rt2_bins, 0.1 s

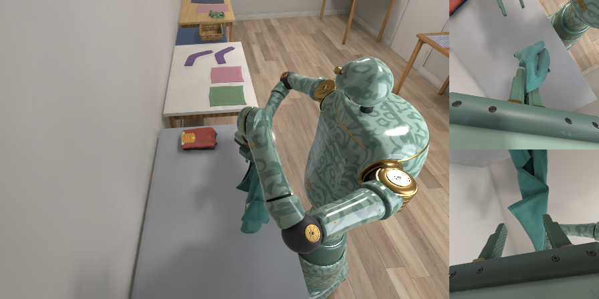R 354 -130 278, 27 96 -11, -96 27 -1, 61. L 403 78 517, -4 -31 -95, -66 72 -20, 3. Base. Camera 502 662 1135, -1 -71 -70, -100 5 -4

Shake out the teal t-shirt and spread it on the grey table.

0 128 130 128 128 129 130 114 128 129 128 130 126 117 255 128 128 128
